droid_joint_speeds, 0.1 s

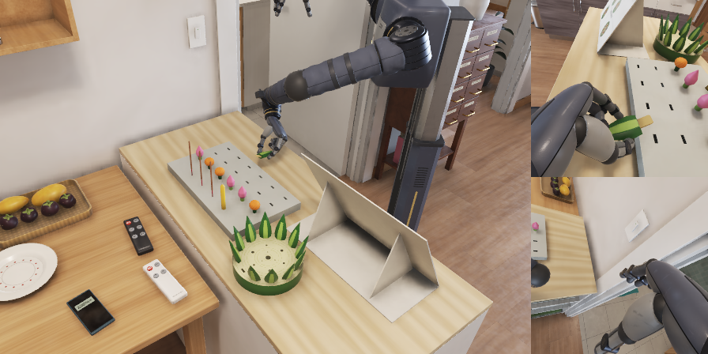R joints 145 56 -112 136 92 -78 78, 402 -181 455, 0 0 -100, 100 0 0, 96, tips 15 -12 123, 21 106 124, 4 106 125, -13 107 122, -28 104 102. L joints 68 3 -115 68 71 -112 -126, 478 156 65, 44 54 -71, 80 -60 4, 18, tips 15 -23 125, 15 -69 126, 6 -44 66, -10 -42 59, -21 -40 54. Torso joints 822. Base. Camera 411 1485 959, 4 -80 -60, -100 -6 2

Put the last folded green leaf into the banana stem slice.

[0.01, 0.01, 0.00, 0.01, 0.00, 0.00, 0.00, 0.00, 0.000, 0.000, 0.000, 0.000, 0.000, 0.000, 0.000, 0.000, 0.000, 0.000, 0.000, 0.000, 0.000, 0.000, 0.000, 0.22, 0.20, 0.23, -0.30, 0.90, 0.25, -0.02, 0.97, 0.000, 0.000, 0.000, 0.000, 0.000, 0.000, 0.000, 0.000, 0.000, 0.000, 0.000, 0.000, 0.000, 0.000, 0.000, 0.000, 0.000, 0.000, 0.00]
